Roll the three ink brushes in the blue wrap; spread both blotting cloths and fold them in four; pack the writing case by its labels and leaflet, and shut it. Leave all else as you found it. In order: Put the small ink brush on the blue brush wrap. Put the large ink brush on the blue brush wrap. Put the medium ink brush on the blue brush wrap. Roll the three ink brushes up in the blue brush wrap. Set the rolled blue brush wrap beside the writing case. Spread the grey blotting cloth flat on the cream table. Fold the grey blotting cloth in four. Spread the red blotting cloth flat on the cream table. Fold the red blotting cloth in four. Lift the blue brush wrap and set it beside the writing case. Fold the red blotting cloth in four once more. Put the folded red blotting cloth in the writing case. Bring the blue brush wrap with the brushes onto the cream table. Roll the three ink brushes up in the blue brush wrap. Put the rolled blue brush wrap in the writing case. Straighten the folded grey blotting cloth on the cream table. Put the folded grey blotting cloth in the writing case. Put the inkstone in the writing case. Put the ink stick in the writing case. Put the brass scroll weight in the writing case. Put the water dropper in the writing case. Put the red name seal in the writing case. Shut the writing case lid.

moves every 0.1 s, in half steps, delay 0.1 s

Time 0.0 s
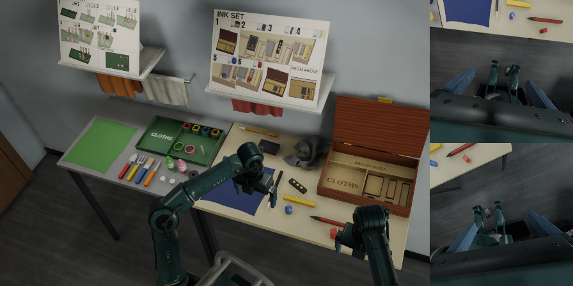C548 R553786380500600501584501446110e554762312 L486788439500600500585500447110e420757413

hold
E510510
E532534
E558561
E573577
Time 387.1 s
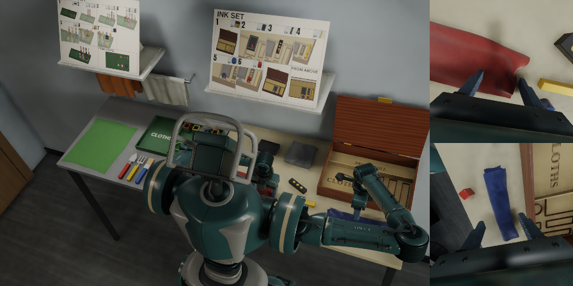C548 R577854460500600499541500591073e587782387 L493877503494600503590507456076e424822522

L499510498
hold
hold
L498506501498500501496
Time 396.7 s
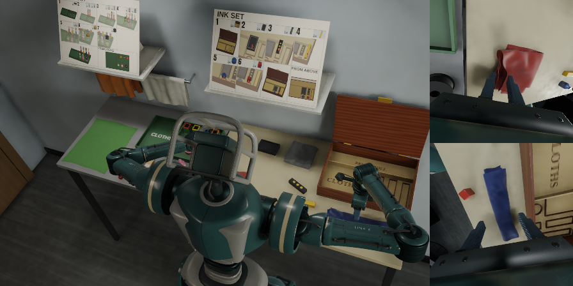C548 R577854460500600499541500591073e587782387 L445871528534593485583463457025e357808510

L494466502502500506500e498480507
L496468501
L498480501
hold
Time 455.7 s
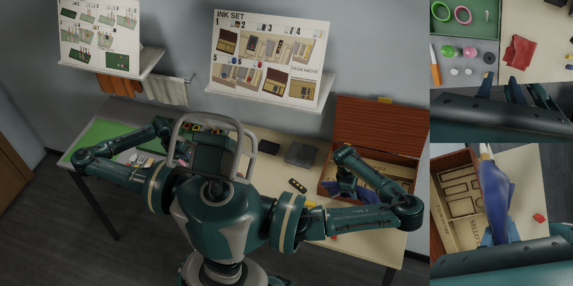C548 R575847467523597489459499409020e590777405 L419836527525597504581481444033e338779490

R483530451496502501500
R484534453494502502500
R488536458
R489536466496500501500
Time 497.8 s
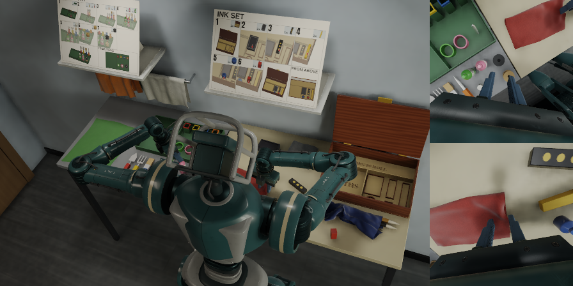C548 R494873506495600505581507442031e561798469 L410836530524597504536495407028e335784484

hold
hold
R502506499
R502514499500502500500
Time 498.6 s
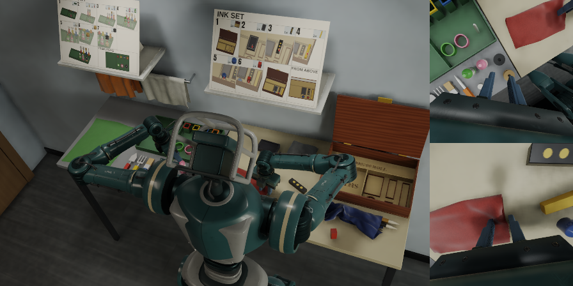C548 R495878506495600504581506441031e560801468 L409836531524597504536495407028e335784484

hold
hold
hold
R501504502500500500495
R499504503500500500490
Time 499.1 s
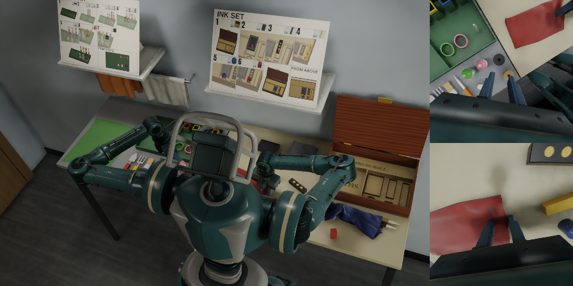C548 R495878506495600504581506441031e560801468 L409836530525597504536494407028e335784484

R494504507
R495504504498500501493
R495502504
R496504501500500500494
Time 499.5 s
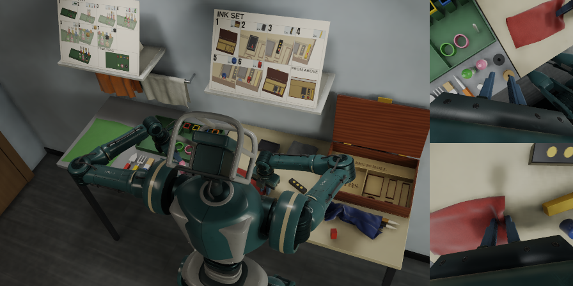C548 R494878506495600504580506441016e560801469 L409836530525597504536494407028e335784484

R494504502
R494504502500500500494
R495504504500500500494
R496504501
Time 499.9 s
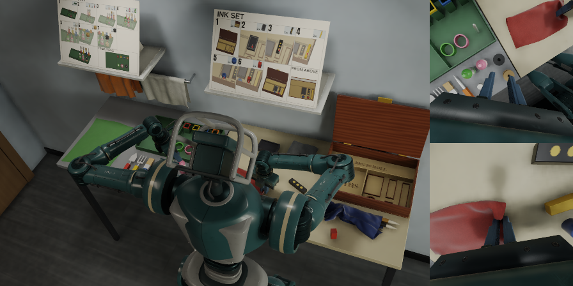C548 R493878507495600504580506441004e559801470 L409836530525597504536494407028e335784484

R496504501
R497504503
R497504503
R498504501
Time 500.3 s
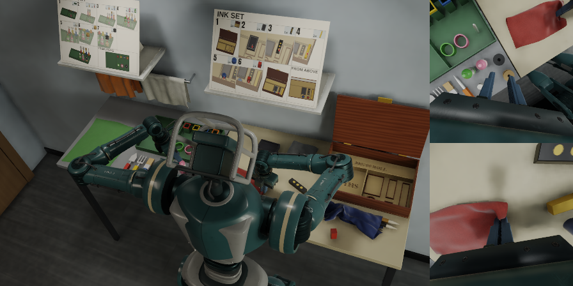C548 R493878508495600504580506441003e558801470 L409836530525597504536494407028e335784484

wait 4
R499498498
R501490497497500499500
R503484497497498499495
R503480497499498496500
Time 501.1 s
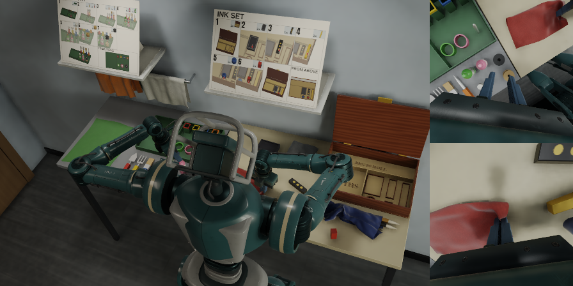C548 R493877507496600503581505441003e558800470 L409836531525597503536494407028e335784484

R501482497
R499486498499498498500
R502492499
hold
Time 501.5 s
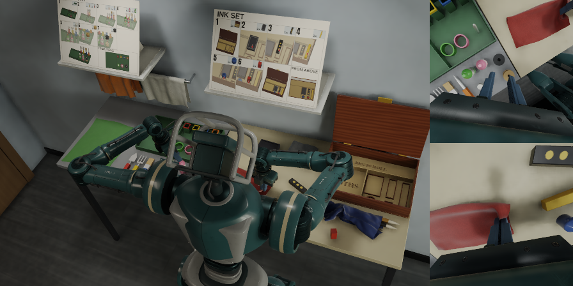C548 R493874507497600503582504442003e559799470 L409836531525597503536494407028e335784484

hold
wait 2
R498508501e499498503
R498514501501500502500e498504501
R500518500e499508498
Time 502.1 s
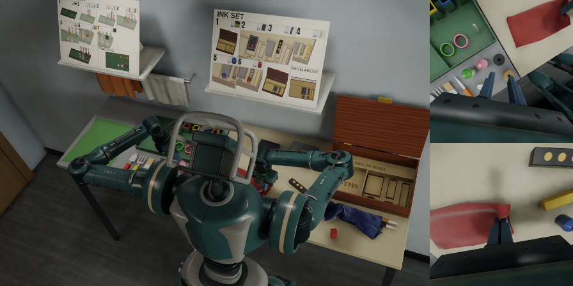C548 R493874507497600503582504442003e558799471 L409836530525597503536494407028e335784484

R501516502501500502510e501506497
R500510500501500502506
R500500500501500502516
R503496497
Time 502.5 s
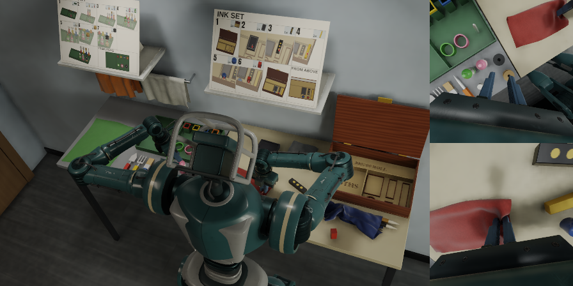C548 R493877507496600503582505442007e559800470 L409836531525597503536494407028e335784484

R503494497500500500521
R505492496500502500500
R506490498501502502513
R506490498501502502500
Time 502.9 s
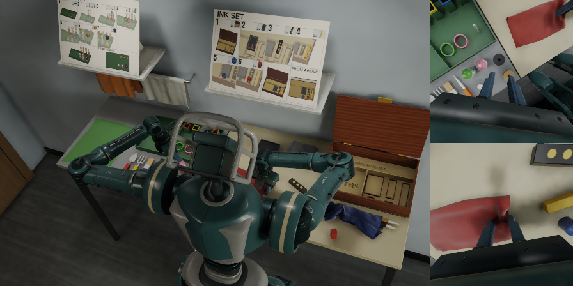C548 R494876506495600503581506442034e560799469 L409836531525597503536494407028e335784484

R505490496501502502515
R502494499503502501500
R499498503503502501514
R495500504
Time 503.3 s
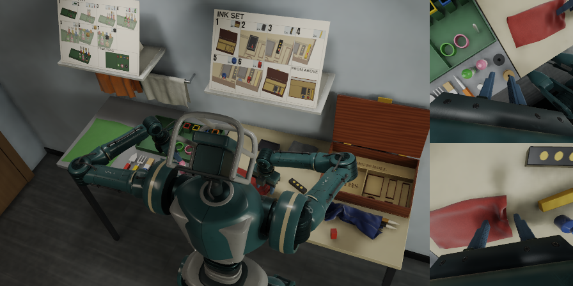C548 R494874506494600505580508441058e561798468 L409836531525597503536494407028e335784484

R495500504
R497500503
hold
hold
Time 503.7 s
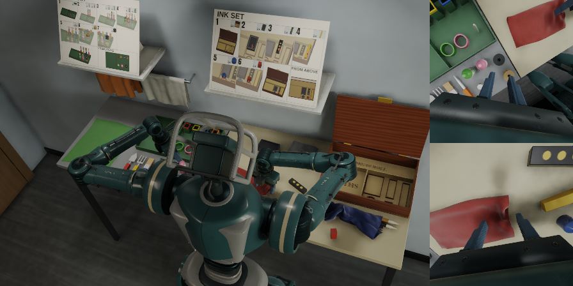C548 R494874507494600505580508440063e561798469 L409836531525597503536494407028e335784484

R501504504500504500493
R504510505497508499489
R505512507497510499500
R504514505499508498500
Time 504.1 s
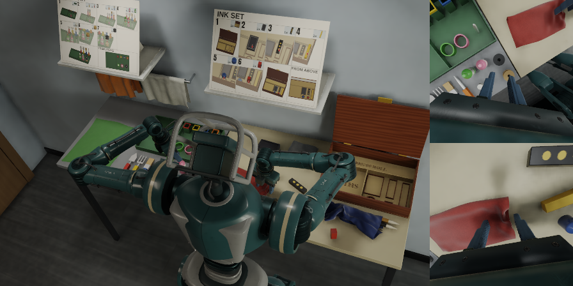C548 R494875508495600504577507437052e560799469 L409836531525597503536494407028e335784484

R503514503499504498500
R501514502
R500510500
R500508500500500500492
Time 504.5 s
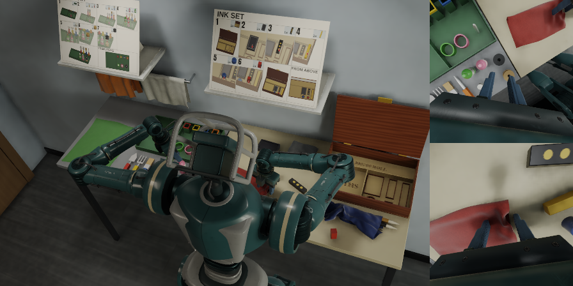C548 R495878508495600504576506435052e559801469 L409836531525597503536494407028e335784484

R499504503
R494502507503500501484
R490502508503500503500
R490502508503500503494
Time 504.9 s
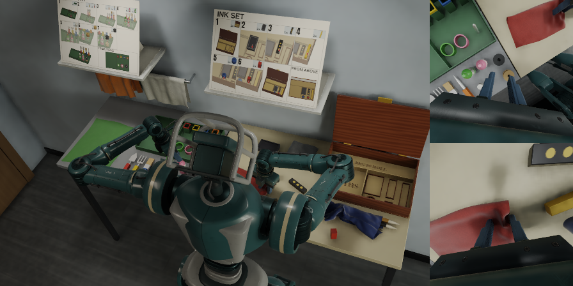C548 R494878509495600505576506435036e559801470 L410836530525597504536494407028e335784484

R492502507501500504500
R492502507501500504497
R494502507503500503500
R495502504503500503500
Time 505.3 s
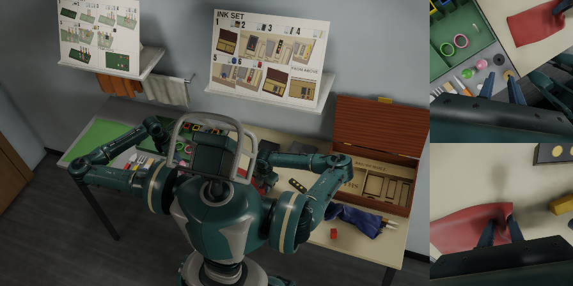C548 R493878510494600506576508435028e558802470 L409836530525597504536494407028e335784484

R496502501501500504497
hold
hold
R500502500503500501497
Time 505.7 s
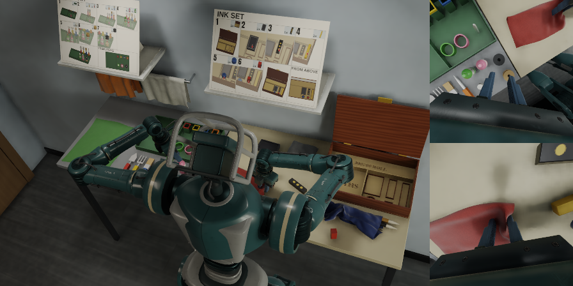C548 R493878510493600506576510435022e559802469 L409836530525597504536494407028e335784484

R502502499503500501495
R501502497501500502500
R501502497501500504497
R503502497503500503500
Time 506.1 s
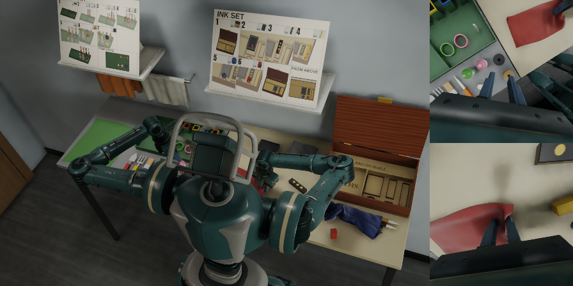C548 R493878510491599508575511435017e560802469 L409836530525597503536494407028e335784484

R503502497504500505496
R505502496
R503502497502500506493
R507502495504500505494
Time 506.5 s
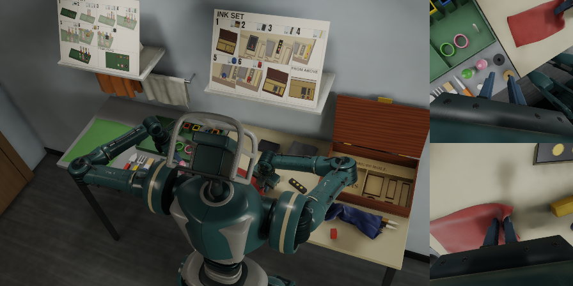C548 R494878509489599510575515436005e562802467 L409836530525597503536494407028e335784484

R507500495
hold
hold
hold
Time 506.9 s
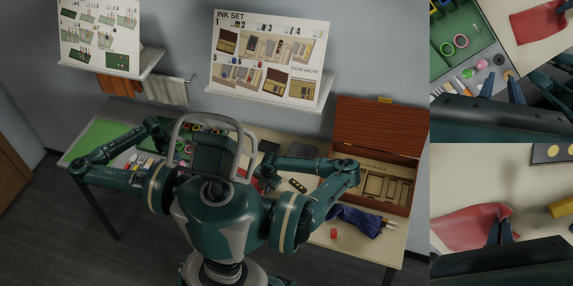C548 R494878509487599511575517436004e564803465 L409836531525597503536494407028e335784484

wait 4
R502494499497500497500
R502488499495500493500
R502482499494500491500
R501482497492500490500
R502482499492500490500e486478518
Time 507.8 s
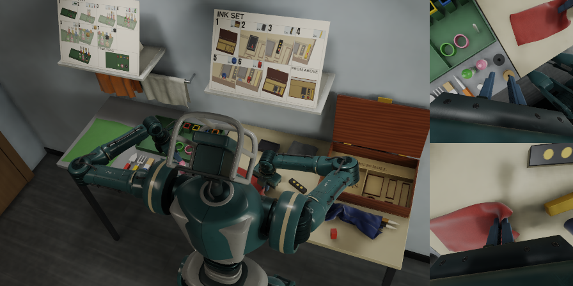C548 R495876508492599508575511435005e562800467 L409836531525597503536494407028e335784484

R502486499493500492500
hold
hold
hold
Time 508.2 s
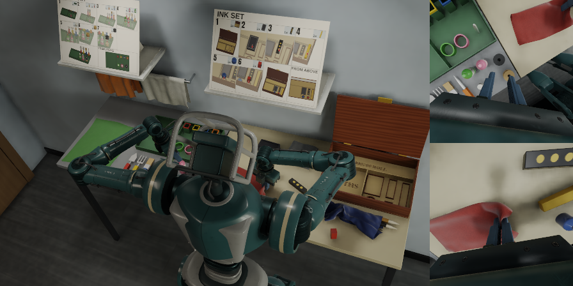C548 R495873508496600504576505435005e560798469 L409836531525597503536494407028e335784484

hold
R505500496
R512498491501498502500
R516498487
R518498486501498502500
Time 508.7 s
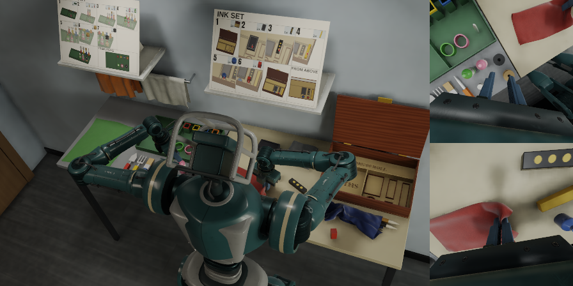C548 R497873507495600504576506436005e562798468 L409836531525597503536494407028e335784484

R518498486500496500500
R518498486
R515498488500498500500
R513496489501498502500
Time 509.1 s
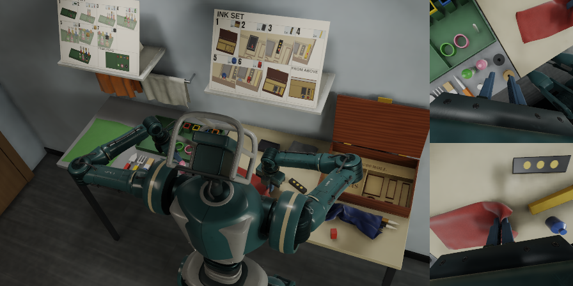C548 R500873504495600504578506437005e566797464 L409836531525597503536494407028e335784484

R510488492500496500500
R505480496499496498500
R503472497496498495500
R500468500496498495500
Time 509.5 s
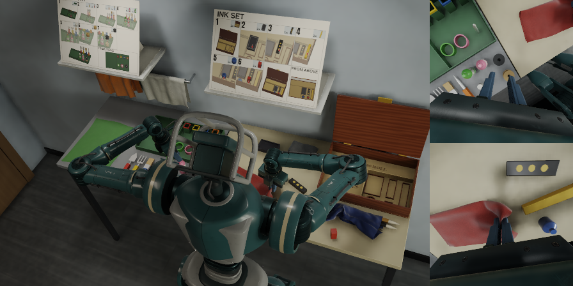C548 R502870503495600504579506439005e567795464 L409836531525597503536494407028e335784484

R495468504496498495500
R488472509496500495500
R480474514495500493500
R475476518497500493500
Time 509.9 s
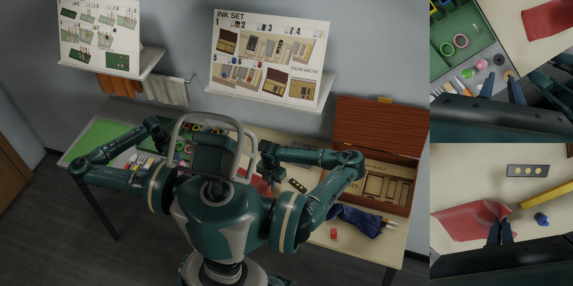C548 R501864504499600501579501439005e564792467 L410836530525597503536494407028e335784484

R477478518498500494500e467480530
R482484514498500494500e475482523
R490492508
hold
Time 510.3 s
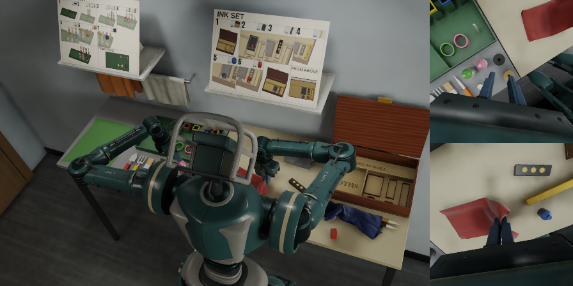C548 R496860507504600499579497439005e559789472 L409836531525597503536494407028e335784484

R500500500
hold
hold
R491500506497500499500
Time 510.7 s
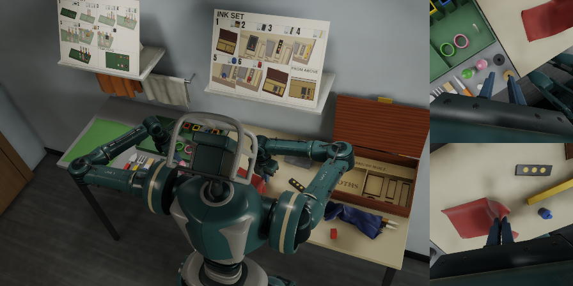C548 R496859507504600499579497439005e559789472 L410836531525597503536494407028e335784484

R483498511
R474498517497498497500
R473498519496498495500
R471498520495498493500
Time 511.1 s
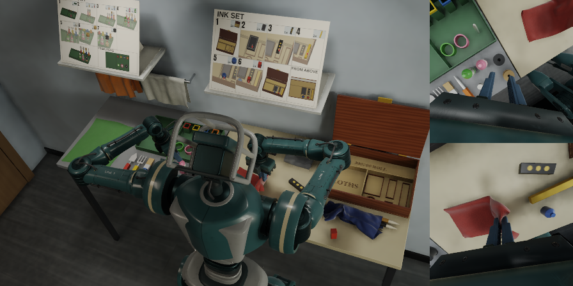C548 R492859510505600497580494440005e553789476 L409836531525597503536494407028e335784484

R469500521495498493500
R469502521495498493500
R470506522495498493500
R470510522494498491500
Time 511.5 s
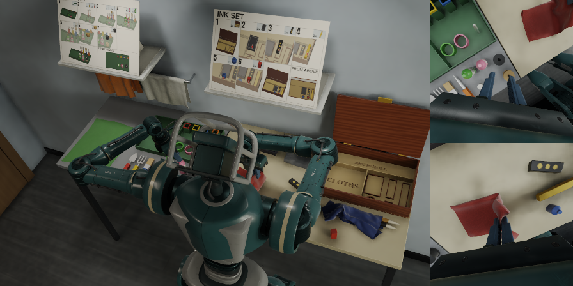C548 R486859514510599493580488441004e543790481 L409836531525597503536494407028e335784484

R469514521494498491500
R469516521494500491500
R472518522495500493500
R473518519495498493500
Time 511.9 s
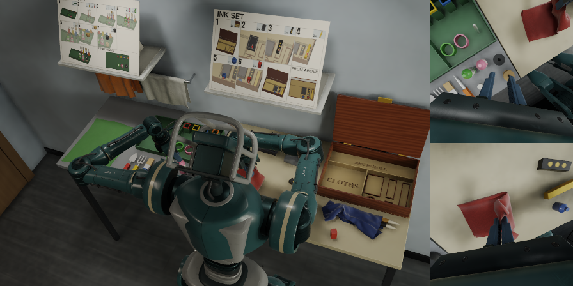C548 R480862518516598489579480443004e531792485 L409836531525597504536494407028e335784484

R475520518495498493500
R476522516496498495500
R479524517496498495500
R482524514
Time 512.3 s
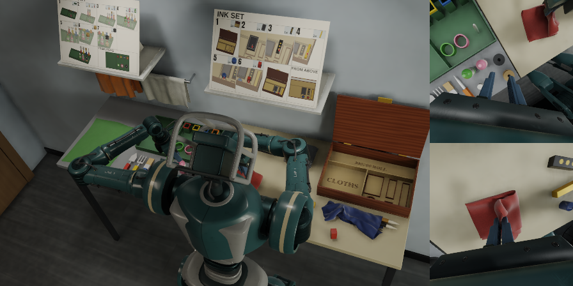C548 R475866522520597486579475444004e521795486 L409836531525597503536494407028e335784484

R483522511499500496500
R487522510499500496500
R490522506
R491520506499500498500
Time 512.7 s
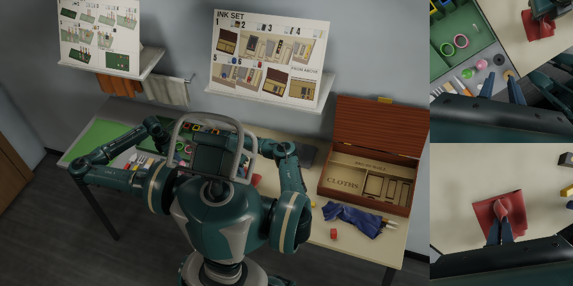C548 R471871524523596484579472445004e513799486 L409836531525597503536494407028e335784484

R493520505
R493516505
R497512503
R496506501
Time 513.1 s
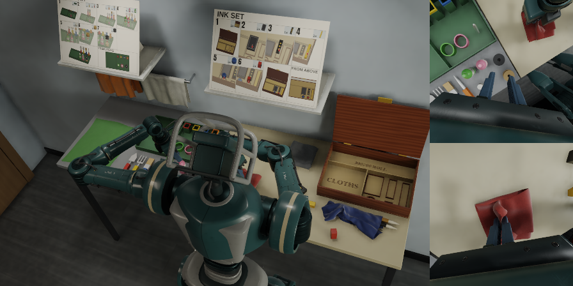C548 R470875525524596483578471445004e510801486 L409836531525597503536494407028e335784484

hold
R500500500499500498500
hold
hold
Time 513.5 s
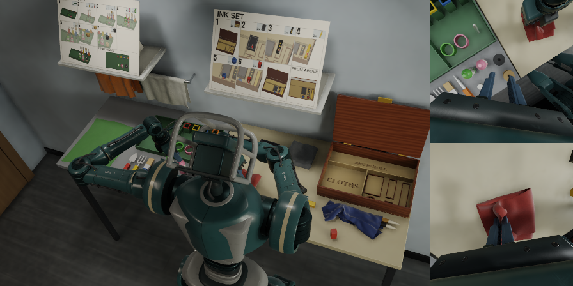C548 R470875525525595483578470445005e509801485 L409836531525597503536494407028e335784484

hold
R498498501
R498494501500500500505
R498492501e499488503
R498492501501500502513
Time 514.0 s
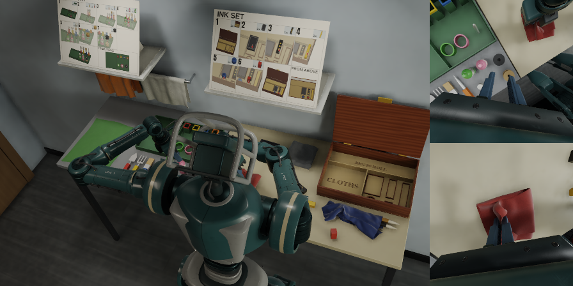C548 R469875525525595483578470445009e509800486 L409836531525597503536494407028e335784484

R496494500
R494496500501500504500
R491498504502500506500
R488498507503500507500
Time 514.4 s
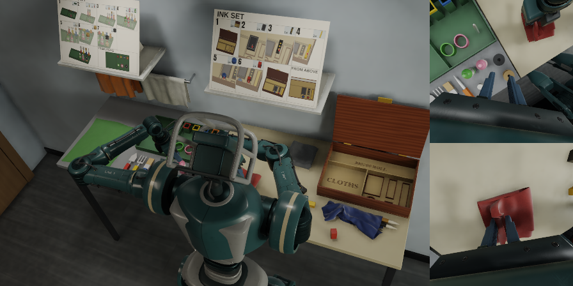C548 R468874526523596484579472445018e510799486 L409836531525597503536494407028e335784484

R480500508506500509500
R474500510506500510500
R470500512507500512500
R472500511508500514503
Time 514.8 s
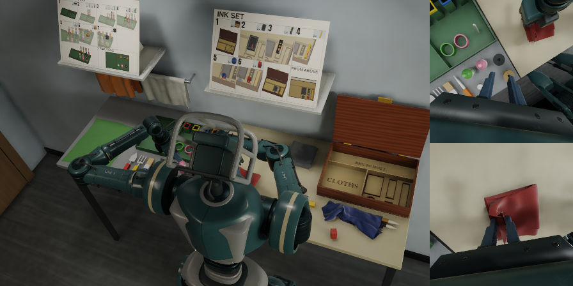C548 R464873527516598488581480444018e509800486 L409836531525597503536494407028e335784484

R476500509507500512500
R481498507506500510500
R486488501507500506500
R492476497507500506500
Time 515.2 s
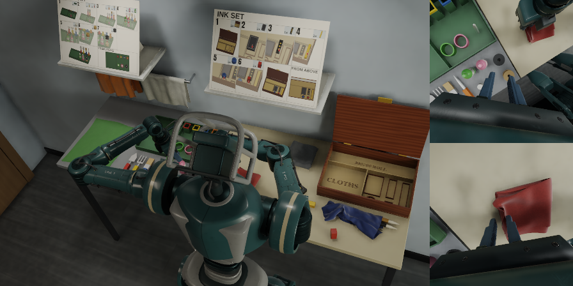C548 R459873529508599492582489444021e511800486 L409836531525597503536494407028e335784484

R494466496
R496466495503500503500
R497478497
hold
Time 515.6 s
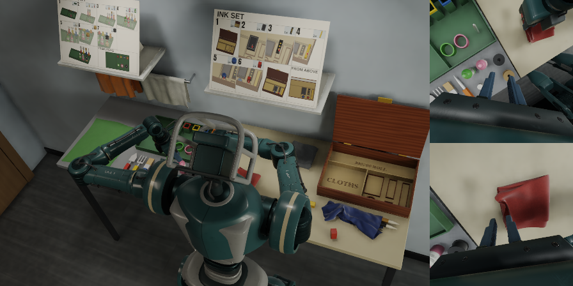C548 R458867528506600496582493443021e514796486 L409836531525597503536494407028e335784484

hold
hold
R519498488501498504504e532492500
R538496477505496507508e569488496
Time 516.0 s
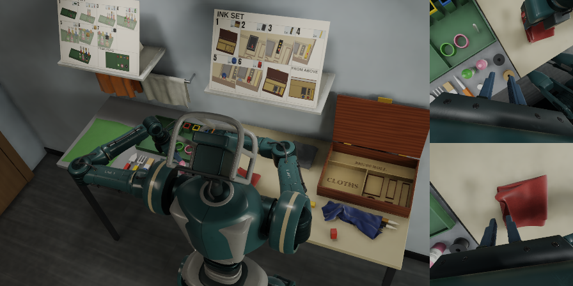C548 R458866528505600496582493444021e517796486 L409836531525597503536494407028e335784484

R557492469506496509500e594488489
R562492465506498510503e599490483
R560492466506498510500e594494476
R552496467506496509500e582500472
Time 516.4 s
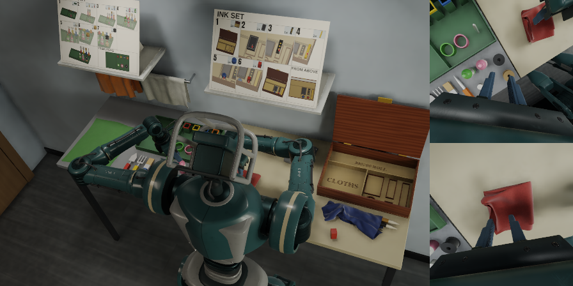C548 R470865522499600501584501445032e536794483 L409836531525597503536494407028e335784484

R542502475505498507500e561500476
R535510480503498507500
R529514482502498506500
R526520483502498506503
